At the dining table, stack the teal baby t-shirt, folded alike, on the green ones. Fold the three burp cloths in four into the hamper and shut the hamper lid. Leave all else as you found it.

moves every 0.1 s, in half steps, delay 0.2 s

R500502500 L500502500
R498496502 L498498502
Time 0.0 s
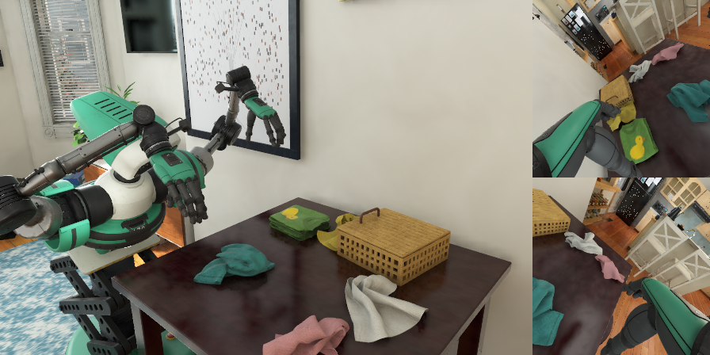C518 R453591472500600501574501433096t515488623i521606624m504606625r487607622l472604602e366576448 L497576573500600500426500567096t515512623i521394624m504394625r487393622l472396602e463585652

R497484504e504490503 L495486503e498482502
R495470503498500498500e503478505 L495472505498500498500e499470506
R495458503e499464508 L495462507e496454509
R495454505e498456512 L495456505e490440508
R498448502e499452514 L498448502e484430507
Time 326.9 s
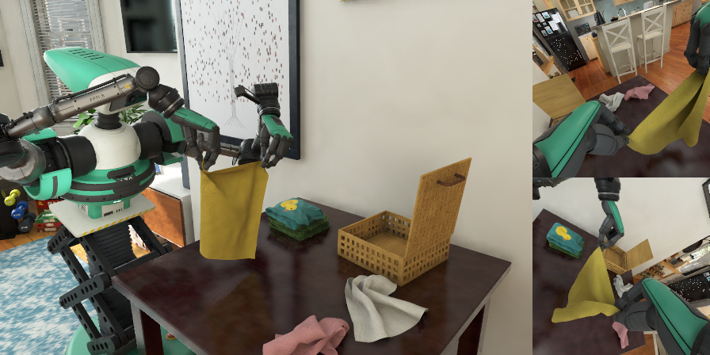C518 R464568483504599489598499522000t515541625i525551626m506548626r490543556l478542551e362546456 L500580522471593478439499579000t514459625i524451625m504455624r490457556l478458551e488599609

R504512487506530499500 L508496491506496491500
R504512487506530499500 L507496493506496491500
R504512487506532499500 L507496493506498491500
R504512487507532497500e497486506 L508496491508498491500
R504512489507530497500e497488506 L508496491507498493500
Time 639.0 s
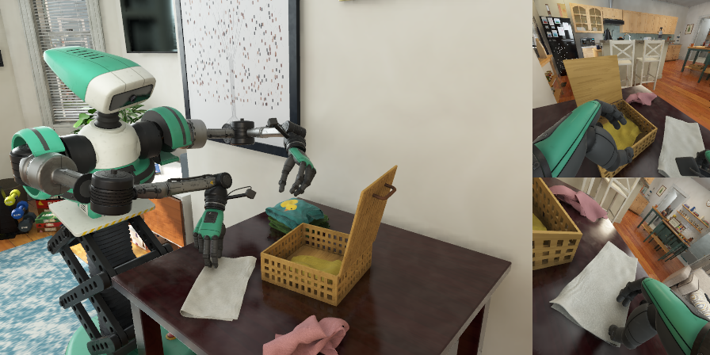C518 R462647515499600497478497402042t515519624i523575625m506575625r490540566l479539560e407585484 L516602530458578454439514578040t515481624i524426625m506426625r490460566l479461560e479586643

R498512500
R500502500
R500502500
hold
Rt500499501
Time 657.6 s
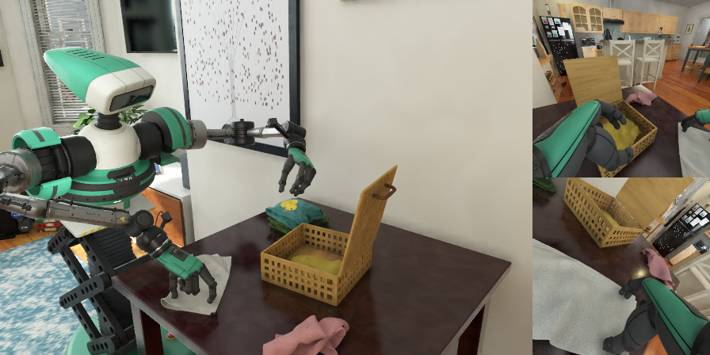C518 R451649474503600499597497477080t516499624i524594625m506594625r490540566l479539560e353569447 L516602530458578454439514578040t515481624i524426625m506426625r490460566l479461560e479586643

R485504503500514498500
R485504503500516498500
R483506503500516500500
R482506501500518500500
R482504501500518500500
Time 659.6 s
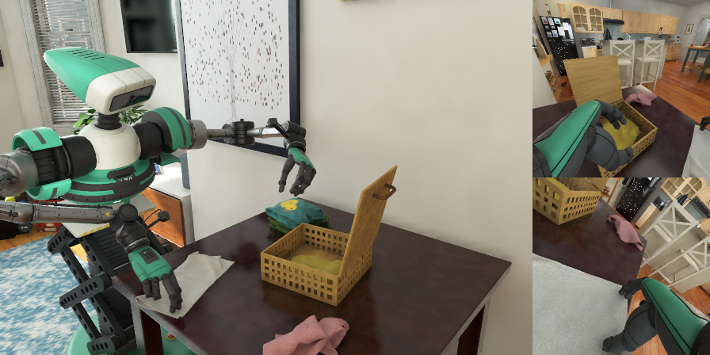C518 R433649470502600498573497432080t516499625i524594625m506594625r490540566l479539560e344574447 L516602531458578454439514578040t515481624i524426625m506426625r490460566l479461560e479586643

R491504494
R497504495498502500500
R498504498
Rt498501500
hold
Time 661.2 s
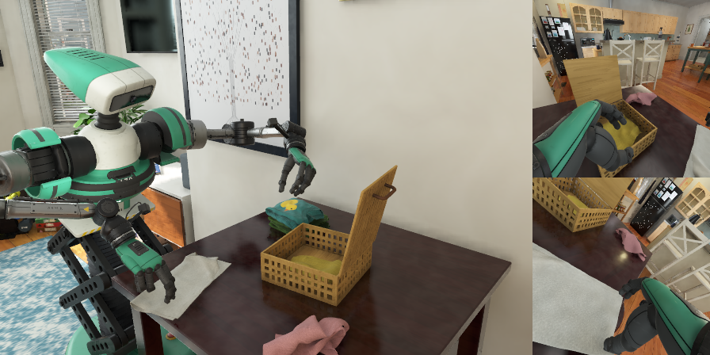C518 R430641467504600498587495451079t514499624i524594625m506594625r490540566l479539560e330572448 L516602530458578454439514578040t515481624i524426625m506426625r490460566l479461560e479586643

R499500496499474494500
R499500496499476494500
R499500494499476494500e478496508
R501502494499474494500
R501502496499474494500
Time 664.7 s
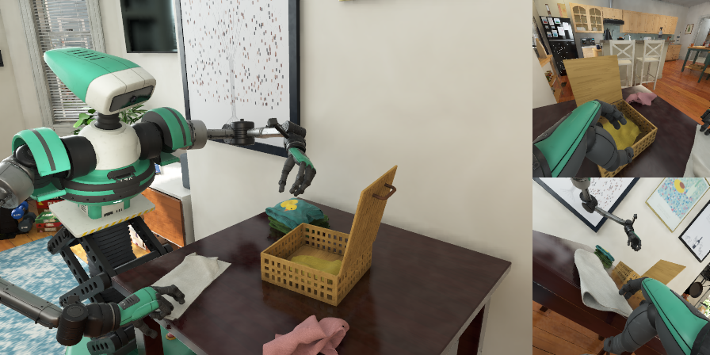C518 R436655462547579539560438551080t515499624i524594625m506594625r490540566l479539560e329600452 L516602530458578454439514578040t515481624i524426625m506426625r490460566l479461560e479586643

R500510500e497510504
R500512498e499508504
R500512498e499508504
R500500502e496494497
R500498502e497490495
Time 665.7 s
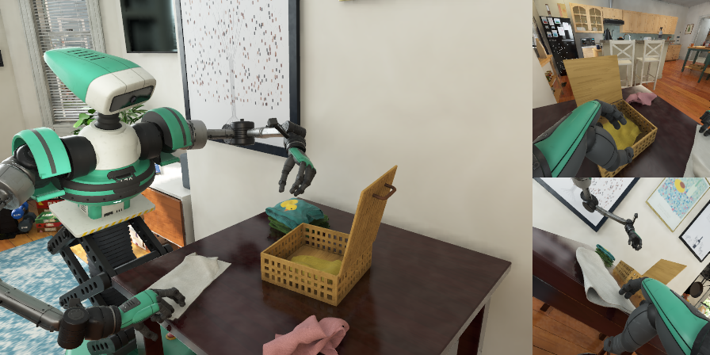C518 R436657462547579540560438551080t515499624i524594625m506595625r490540566l479539560e329603453 L516602530458578454439514578040t515481624i524426625m506426625r490460566l479461560e479586643

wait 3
R498504500
R496504497
R493504495i499500501
R489504492i499499501
R488504490m500498501
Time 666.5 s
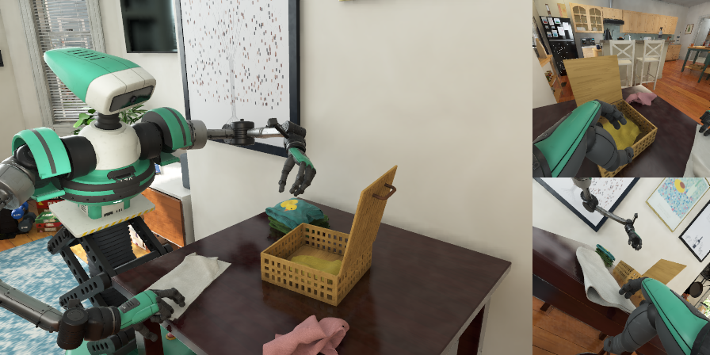C518 R436657461547579540560438551080t515499624i524595625m506595625r490540566l479539560e329603453 L516602530458578454439514578040t515481624i524426625m506426625r490460566l479461560e479586643

R488504488
R488504488
R488504488i500497500m500496500
R486504487
R486504485
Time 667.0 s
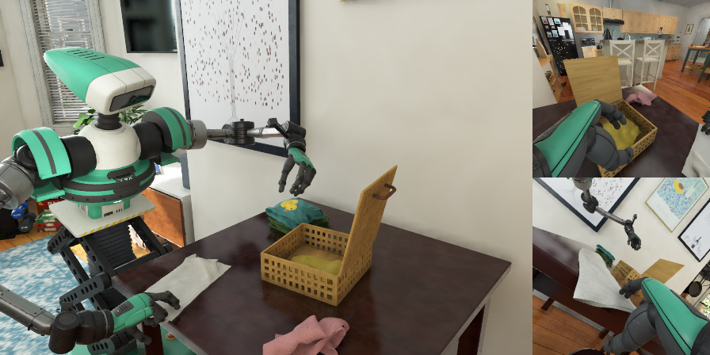C518 R433657459547579540560438550081t515499624i523596626m506596626r490540566l479539560e327603453 L516602530458578454439514578040t515481624i524426625m506426625r490460566l479461560e479586643

R488504486m500496500
R488504488i501497500
R489504492
R491504492
R495504495
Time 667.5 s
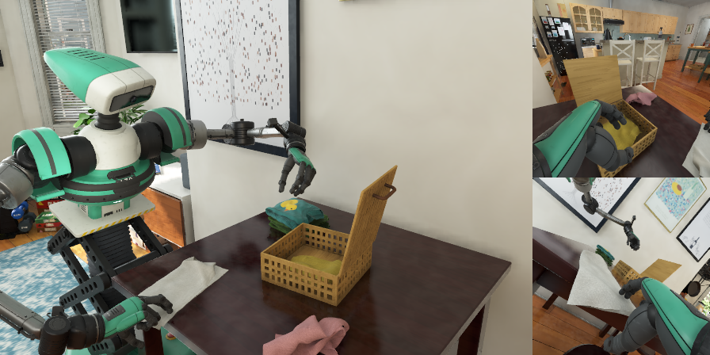C518 R430657455548579540560438550080t515499624i524594625m506595625r490540566l479539560e326602453 L516602530458578454439514578040t515481624i524426625m506426625r490460566l479461560e479586643

hold
hold
Ri499499501
hold
hold
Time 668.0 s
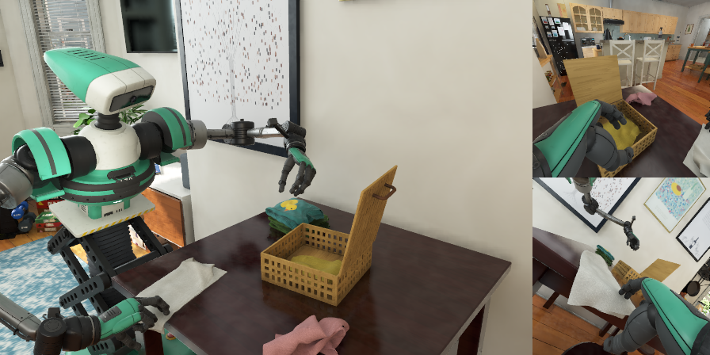C518 R428657454548579540560438550079t515499624i524594625m506594625r490540566l479539560e325602453 L516602530458578454439514578040t515481624i524426625m506426625r490460566l479461560e479586643

hold
hold
Ri500499500
hold
R500502500500500500500t500503500i500498500m500496500
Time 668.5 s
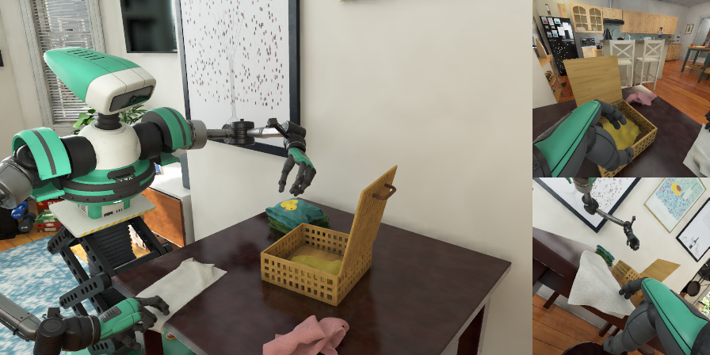C518 R428657454548579540560438550080t515499624i524594626m506594625r490540566l479539560e325602453 L516602530458578454439514578040t515481624i524426625m506426625r490460566l479461560e479586643

R498496498503502496500t500504500i500496500m500495500
R496492497505502493500t500504500m500495500
R498494500508502489500t500504500i500497500m500496500e492516509
R500498498511502486500i500497500
R500504500513502482500i500500499
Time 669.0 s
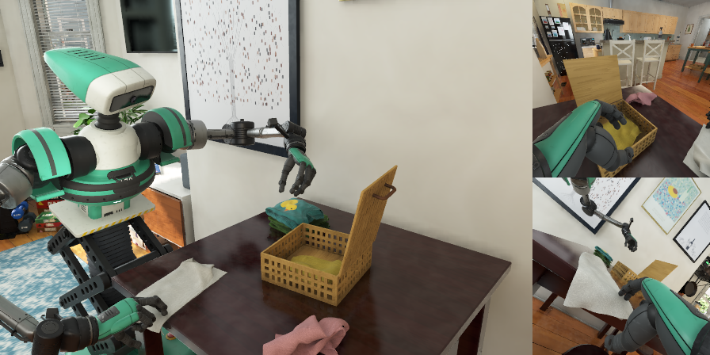C518 R428656454549577540560436549073t515502624i524591626m506590625r490540566l479539560e325602454 L516602530458578454439514578040t515481624i524426625m506426625r490460566l479461560e479586643

R502506500516502480500t501508500i500497500m500495499r500500498l500501498
R504508501516500480500t500501500i500499500m500499500r499500500l500501500
R504510499515500482500t500499500m500501500r500500501
R502508500513502482500r500500501l500500501
R500508500514502480500
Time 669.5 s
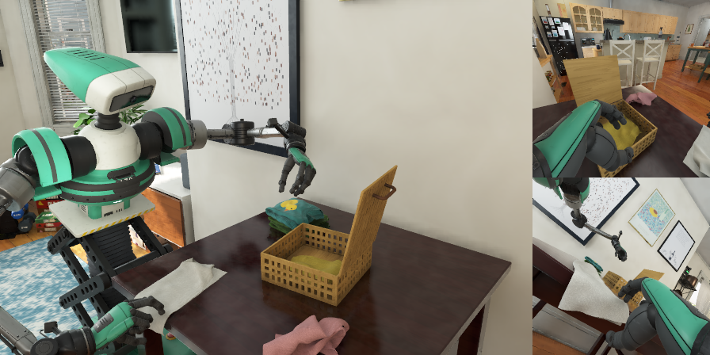C518 R429655454561563548550423539062t515509625i524588625m506585625r490540565l479539559e326612458 L516602530458578454439514578040t515481624i524426625m506426625r490460566l479461560e479586643

R498508500516502480500
R498508500516500480500
R498508498514500480500
R500508498514502480500
R498508498513502482500
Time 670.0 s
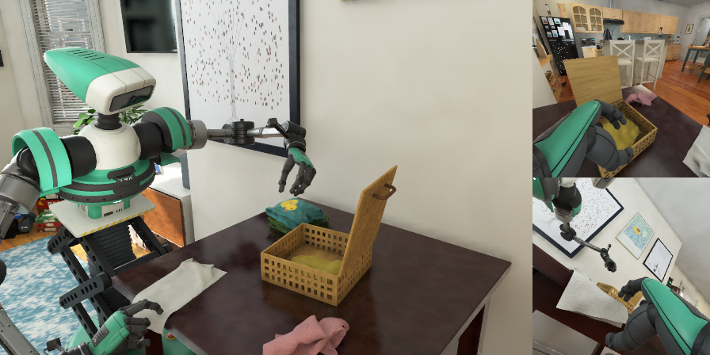C518 R429656454572542555533409526066t515506625i524588625m506587625r490540566l479539560e331623465 L516602530458578454439514578040t515481624i524426625m506426625r490460566l479461560e479586643

R496508499513500482500
R496506497514500480500
R498506498516502480500e538526525
R498506498513502482500
R496508497511500486500e535516519
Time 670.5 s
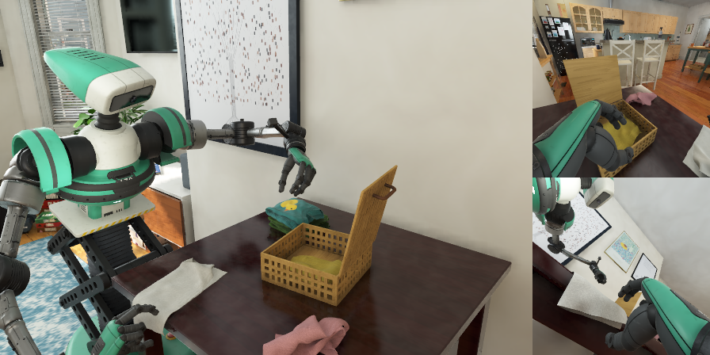C518 R428657454579521558516402513066t515506625i524588625m506587625r490540566l479539560e340631470 L516602530458578454439514578040t515481624i524426625m506426625r490460566l479461560e479586643

R499504496508500487500e532510514
R498506500508500491500
hold
hold
hold
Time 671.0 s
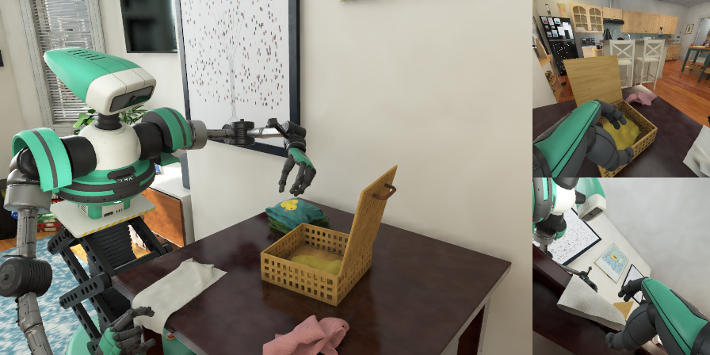C518 R428657453581504559503400503066t515506625i524588625m506587625r490540566l479539560e350635475 L516602530458578454439514578040t515481624i524426625m506426625r490460566l479461560e479586643

hold
hold
R500504498
R501504496
hold
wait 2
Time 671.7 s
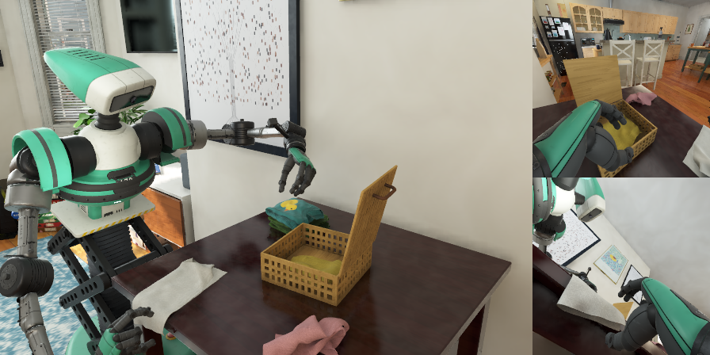C518 R428657453581504559503400502066t515506625i524588625m506587625r490540566l479539560e351635475 L516602530458578454439514578040t515481624i524426625m506426625r490460566l479461560e479586643

R502504500
R506504503
R509504506e502506511
R509504508
R509502508
R509502506
R509502506
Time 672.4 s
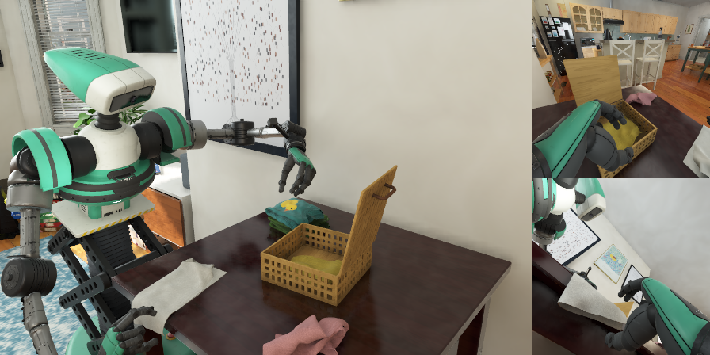C518 R429657454581504559503400502066t515506625i524588625m506587625r490540566l479539560e352635476 L516602530458578454439514578040t515481624i524426625m506426625r490460566l479461560e479586643

R509502506
R509502508e500508510
R509502508e502508513
R509500506e500508510
R509498504e497508508
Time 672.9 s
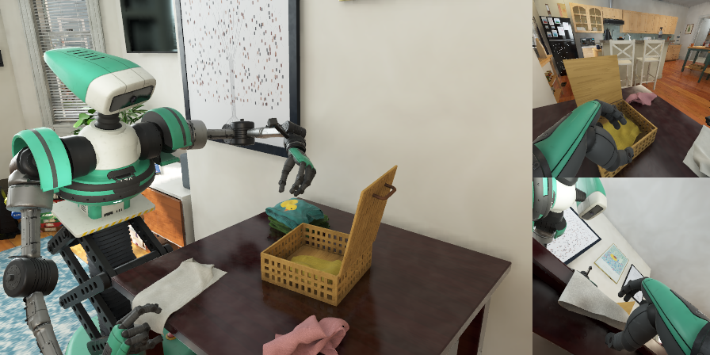C518 R432657456581504559503400502066t515506625i524588625m506587625r490540566l479539560e352636478 L516602530458578454439514578040t515481624i524426625m506426625r490460566l479461560e479586643

R506496501e493508507
R502492500e491506506
R500490500e490506508
R500492500
R498492498
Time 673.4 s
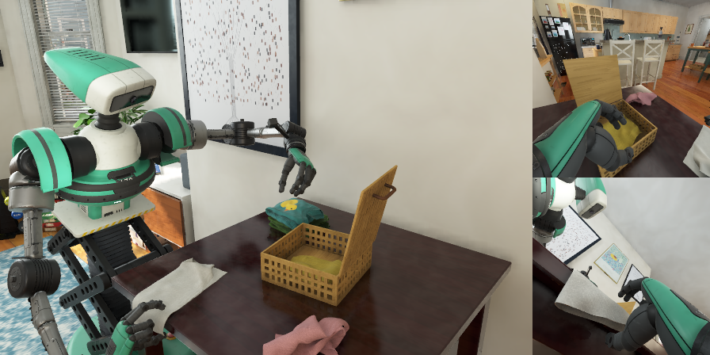C518 R433655457581504559503400502066t515506625i524588625m506587625r490540566l479539560e352638480 L516602530458578454439514578040t515481624i524426625m506426625r490460566l479461560e479586643

R497492495
R495494493
R493496493e499504504
R494498491e501504504
R493500493
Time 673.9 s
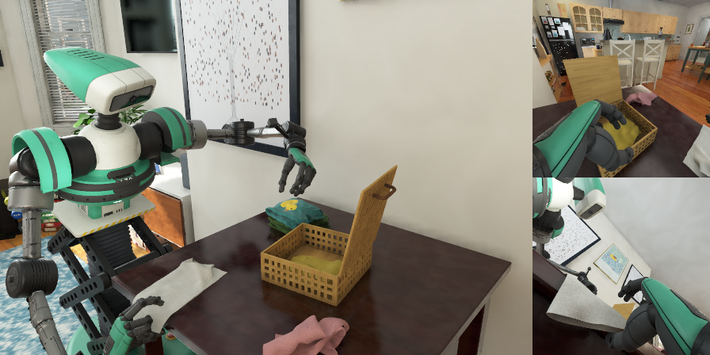C518 R433652456581504559503400502066t515506625i524588625m506587625r490540566l479539560e350639481 L516602530458578454439514578040t515481624i524426625m506426625r490460566l479461560e479586643

R493498493
R493496493
R493496493
R495496493
R497494493
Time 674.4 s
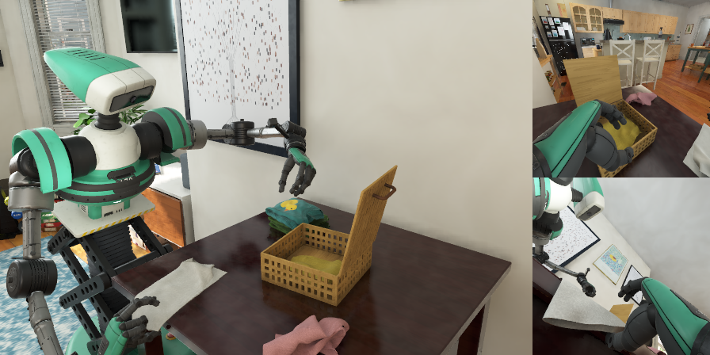C518 R431651454581504559503400502066t515506625i524588625m506587625r490540566l479539560e350639481 L516602530458578454439514578040t515481624i524426625m506426625r490460566l479461560e479586643

R497494493
R497496495
R499496496
hold
R500502500
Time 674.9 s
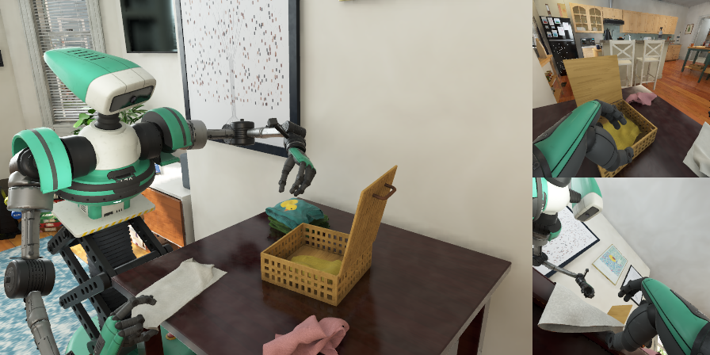C518 R430649453581504558503400502066t515506625i524588625m506587625r490540566l479539560e349639481 L516602530458578454439514578040t515481624i524426625m506426625r490460566l479461560e479586643

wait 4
R500502500
hold
hold
R500502500t500502500i500498500m500498500
R500500500498500502500t500503500i500499500
R502500500497500504500t500509500i500496500m500496500r500500498l500500498
R502502500497498504500t500504500i500496500m500496500r499500500l500499500
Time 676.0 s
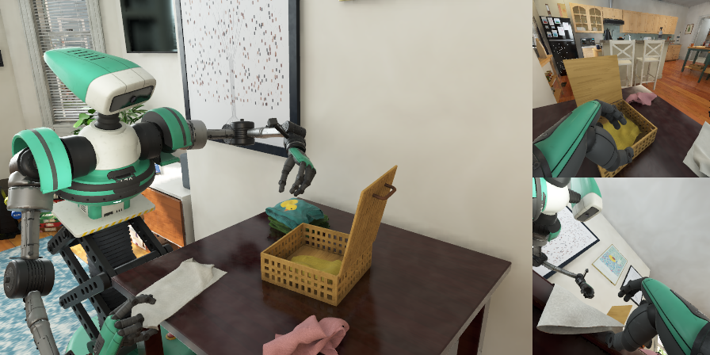C518 R430649453581504559503400502065t515507625i524587625m506587625r490540566l479539560e349639481 L516602530458578454439514578040t515481624i524426625m506426625r490460566l479461560e479586643

R502502500497498504500t500503500i500495500m500495500r500500501
R502502500497500504500t500501500i500499500m500499500r500500501
R502502500497500504500t500507500i500497500m500497500r500500499l501501499
Rt500503500i500496500m500495500r500501500l500501500
R502502500497498504500t500504500i500495500r500500501
